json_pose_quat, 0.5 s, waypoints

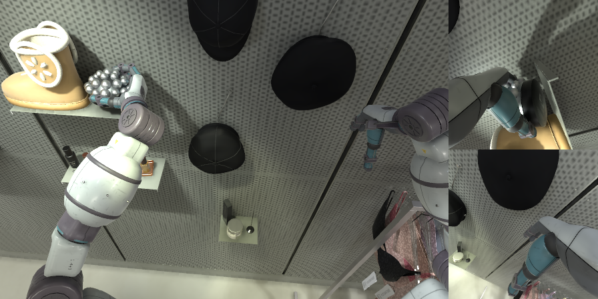R 490 -210 1878, 2 0 -100, 100 0 2, 119, tips 21 -14 152, 30 130 154, 6 130 155. L 599 525 1936, 37 92 -14, -93 36 -12, 97, tips 22 1 154, 29 -122 154, 6 -113 155. Camera -87 141 2473, 66 4 -75, 8 -100 2
{"right": {"position": [0.490, -0.210, 1.878], "rotation": [0.010, 0.707, 0.707, 0.007], "gripper": 0.119, "thumb": [0.021, -0.014, 0.152], "index": [0.030, 0.130, 0.154], "middle": [0.006, 0.130, 0.155]}, "left": {"position": [0.599, 0.525, 1.936], "rotation": [0.567, -0.457, 0.599, 0.333], "gripper": 0.097, "thumb": [0.022, 0.001, 0.154], "index": [0.029, -0.122, 0.154], "middle": [0.006, -0.113, 0.155]}}

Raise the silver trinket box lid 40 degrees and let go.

{"right": {"position": [0.492, -0.212, 1.877], "rotation": [0.009, 0.707, 0.707, 0.007]}, "left": {"position": [0.590, 0.522, 1.912], "rotation": [0.644, -0.499, 0.515, 0.266], "gripper": 0.083, "thumb": [0.023, -0.024, 0.154], "index": [0.028, -0.100, 0.156], "middle": [0.006, -0.111, 0.155]}}
